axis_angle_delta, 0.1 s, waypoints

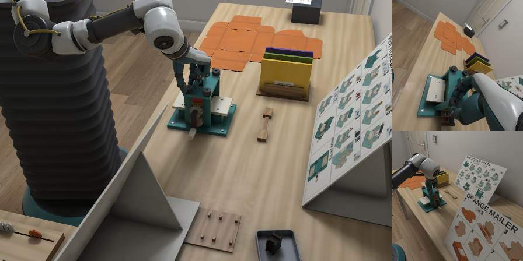R 483 -391 137, 0 -1 -100, 60 80 -1, 21, tips 15 28 124, 24 65 125, 6 64 125, -10 41 66, -21 39 59. Base. Camera 522 -1340 720, -2 79 -61, 100 1 -1

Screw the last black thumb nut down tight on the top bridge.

position: 0.0 0.1 0.0; rotation: 0.03 0.01 1.00 14.8; gripper: 1.8; thumb: 0.0 0.2 0.0; index: 0.0 -0.3 0.0; middle: 0.0 -0.3 0.0; ring: 0.0 0.0 0.0; little: 0.0 0.0 0.0
base: 0.0 0.1 0.0
